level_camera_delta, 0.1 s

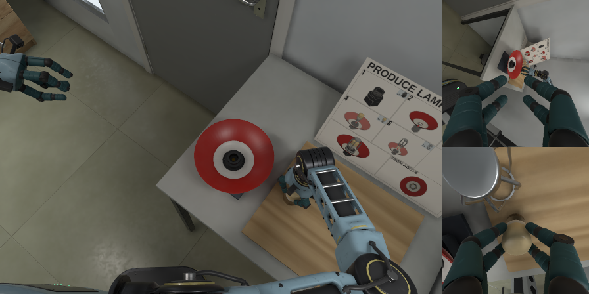R 203 901 256, 1 100 0, 65 -1 -76, 27, tips 19 -20 131, 19 24 131, -19 24 131, -19 -21 131. L -368 646 436, 86 51 -3, 51 -86 0, 26, tips 18 21 131, 19 -21 131, -19 -21 131, -19 21 131. Base. Camera 981, 0 92 40, 100 1 0

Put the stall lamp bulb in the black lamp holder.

R500499500500500500483t500510497i500486496m500486496r500512496 L500500500500500500499t500500500i500501500m500500500r500500500 B500500500
